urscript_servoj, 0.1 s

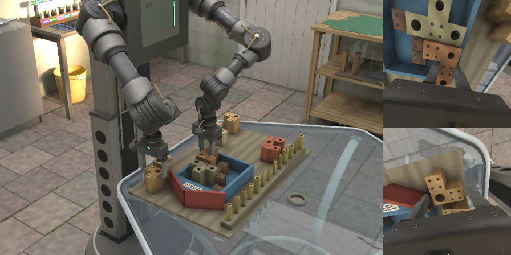R joints 60 19 -127 122 -63 -49 101, 224 -175 803, 0 1 -100, -100 1 0, 89. L joints 72 -5 -126 99 -59 -23 -78, 329 21 820, 0 0 -100, -100 2 0, 35. Torso joints 871. Base. Camera 1184 -1312 1772, -50 72 -47, 82 57 1
servoj([1.0392, 0.3268, -2.2145, 2.1273, -1.1007, -0.8526, 1.7689]) # right
rq_move(49) # right
servoj([1.2572, -0.0865, -2.1953, 1.7264, -1.0239, -0.3961, -1.3613]) # left
rq_move(175) # left
set_torso([0.871])
set_base([0.000, 0.000, 0.0000])

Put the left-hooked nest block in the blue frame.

servoj([1.0293, 0.3331, -2.2125, 2.1122, -1.0839, -0.8551, 1.7416]) # right
servoj([1.2309, -0.0874, -2.2095, 1.6902, -1.0010, -0.4067, -1.3929]) # left
rq_move(255) # left
set_base([0.000, 0.000, -0.0003])
